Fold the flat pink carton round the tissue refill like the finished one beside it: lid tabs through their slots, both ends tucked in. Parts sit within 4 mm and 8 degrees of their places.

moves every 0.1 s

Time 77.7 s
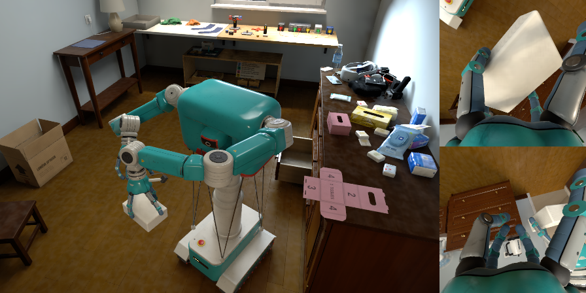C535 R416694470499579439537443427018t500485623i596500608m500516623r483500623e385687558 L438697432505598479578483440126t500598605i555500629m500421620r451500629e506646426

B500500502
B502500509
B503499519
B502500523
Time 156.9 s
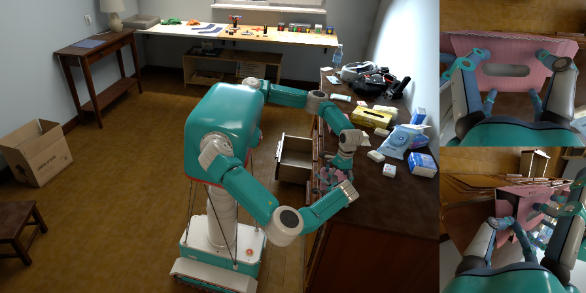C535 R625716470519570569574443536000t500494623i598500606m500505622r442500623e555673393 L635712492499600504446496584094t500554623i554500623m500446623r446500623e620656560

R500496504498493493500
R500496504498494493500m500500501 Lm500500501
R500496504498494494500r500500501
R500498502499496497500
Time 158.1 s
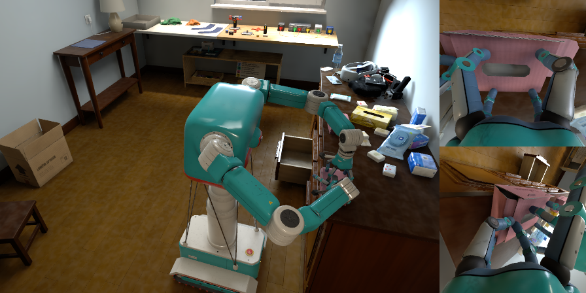C535 R625714470519571568565439545000t500494622i598500606m500506623r444500622e555673393 L635712492499600504446496584094t500554623i554500623m500446623r446500623e620656560

R500488493492507507500r499500500
R503489499487508509500r499500501e515472506
R504489502485508510500r499500501e520470512
R505489503484509510500e522472517 L499500501m500500499
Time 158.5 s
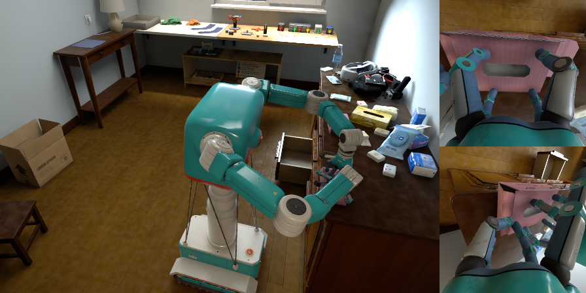C535 R626710468516583554576455546000t500494622i598500606m500506623r442500623e560662395 L635712492499600504446496584094t500554623i554500623m500446624r446500623e620656560

R505490504484509510500e521475520 L499490502m500500499
R504490504486508509500 L498480506499501499500
R502493502491505506500 L495482518493503495500
R500497501 L492492533486504492500
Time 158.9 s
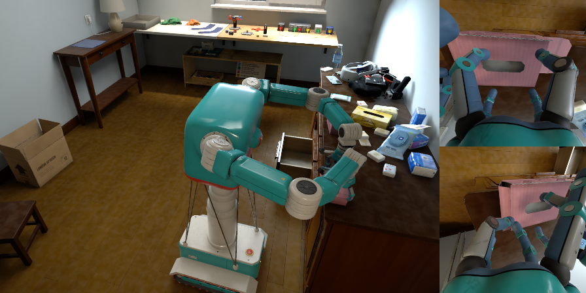C535 R627707469510593535586474544000t500494622i598500606m500506623r442500623e568653402 L634707495502600500447501585094t500554623i554500623m500446623r446500623e621653567

L490501543482505490500
L489504546481506488500
L487505546481507488500
L487506545480507488500e477507578
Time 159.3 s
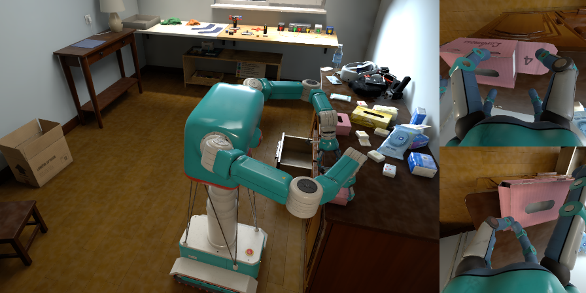C535 R627707469510593535586475544000t500494622i598500606m500506623r442500623e568653403 L631709514518594472457533584094t500554623i554500623m500446623r446500623e620658601

L489507539480506487500e470509572
L490508532481505487500e467510560
L492509525482504487500e466512551
L493510520482504487500
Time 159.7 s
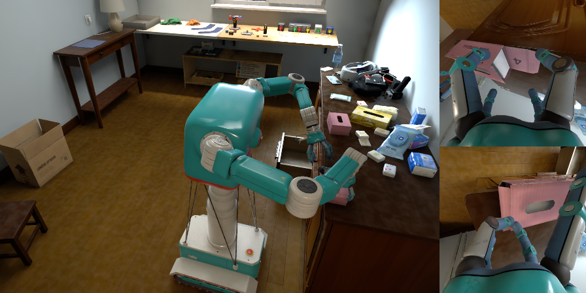C535 R627707469510593535586475544000t500494622i598500606m500506623r442500623e568653403 L627712527531577445473563573094t500554623i554500623m500446623r446500623e606662628

R499498500 L494510518481504486500
L494509517482503487500
L495505510489502492500
L498501503
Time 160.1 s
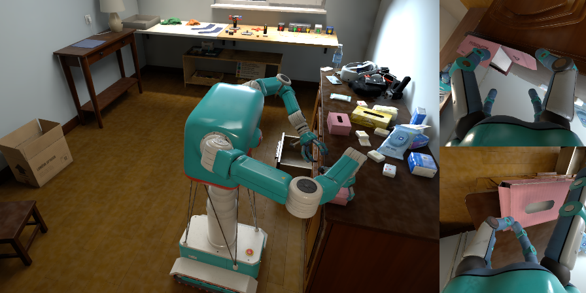C535 R627707469510593535586475544000t500494622i598500606m500506623r442500623e568653403 L625715533539557428488581557094t500554623i554500623m500446623r446500623e592669641

hold
L500499500500500499500
hold
hold
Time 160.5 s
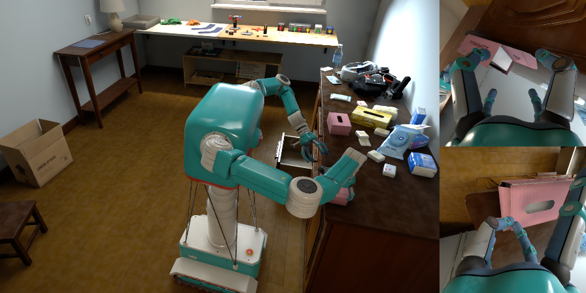C535 R627707469510593535586475544000t500494622i598500606m500506623r442500623e568653403 L625715533540556427489582556094t500554623i554500623m500446623r446500623e592669642

hold
hold
hold
L499500500
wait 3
Rt500488499i495500504m500508500r502500500
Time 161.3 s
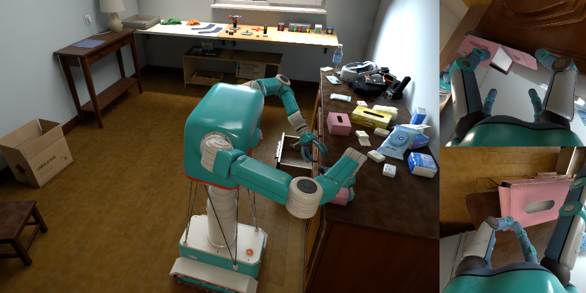C535 R627707469510593535586475544000t500494622i598500606m500506623r442500623e568653403 L625716533540556427489582556094t500554623i554500623m500446623r446500623e592669642

Rt500486501i485500512
Rt500480503i484500511m500510501r501500500
Rt500476504i485500510m500512503
Rt500476502i489500506m500513503
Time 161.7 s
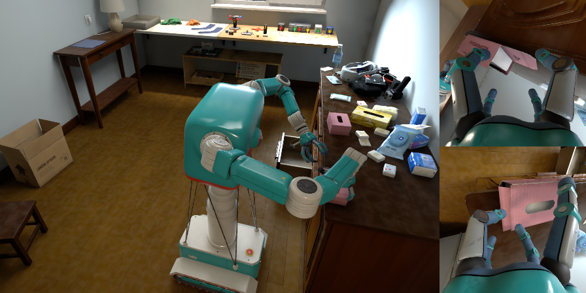C535 R627707469510593535586475544031t500472625i583500618m500516623r444500623e568653403 L625716533540556427489582556094t500554623i554500623m500446623r446500623e592669642

Rt500477499i491500504m500513502
Rt500480497i493500502m500513501
Ri494500502m500513501
Rt500493499i494500501m500513500
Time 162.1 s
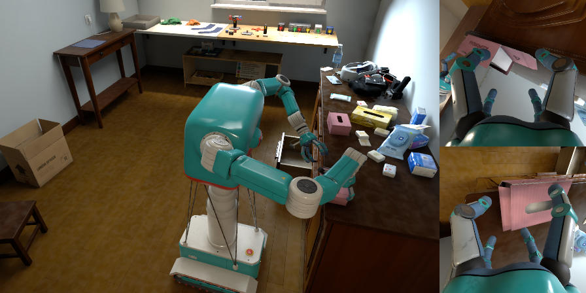C535 R627707469510593535586475544072t500446623i573500622m500532626r444500623e568653403 L625716533540556427489582556094t500554623i554500623m500446623r446500623e592669642

Ri493500501m500513500
Ri494500501m500513499
Ri493500500m500513498
Ri493500500m500513498 Lt500491500i508500500m500509500r492500500
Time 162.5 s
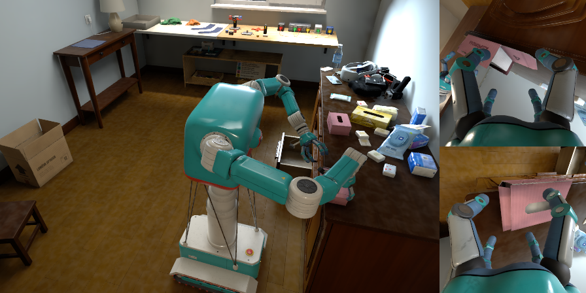C535 R627707469510593535586475544090t500444623i565500623m500547625r444500623e568653403 L625716533540556427489582556094t500554623i554500623m500446623r446500623e592669642

Ri493500500 Lt500475500i509500500m500515501r491500500
Ri494500500m500506499 Lt500480503i518500496m500510503r482500496
Lt500482501i518500494m500508502r482500494
Lt500482499i517500494m500510502r483500494
